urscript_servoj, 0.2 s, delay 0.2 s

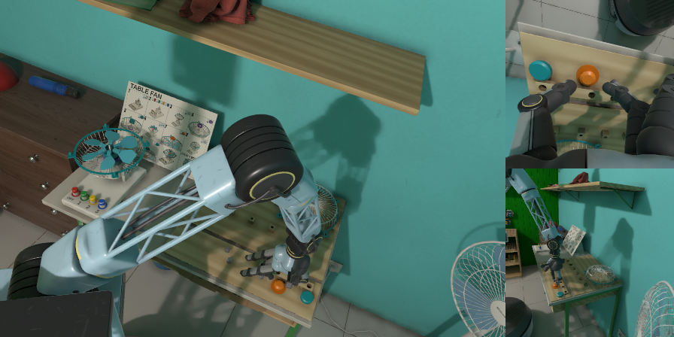R joints 87 46 12 110 -15 27 -131, 200 -592 68, 2 4 -100, 40 91 4, 47, tips 0 -36 176, 30 124 157, 0 34 178, -30 123 159. Torso joints 569. Camera -314 -244 1151, 67 -22 -71, -18 -97 14
servoj([1.5126, 0.8093, 0.2050, 1.9183, -0.2691, 0.4740, -2.2803])
rq_move(177)
set_thumb([0.000, -0.036, 0.176])
set_index([0.030, 0.124, 0.157])
set_middle([0.000, 0.034, 0.178])
set_ring([-0.030, 0.123, 0.159])
set_torso([0.569])

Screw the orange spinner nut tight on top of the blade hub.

servoj([1.5099, 0.8129, 0.2007, 1.9180, -0.2727, 0.4664, -2.2781])
set_index([0.030, 0.124, 0.158])
set_ring([-0.030, 0.126, 0.156])
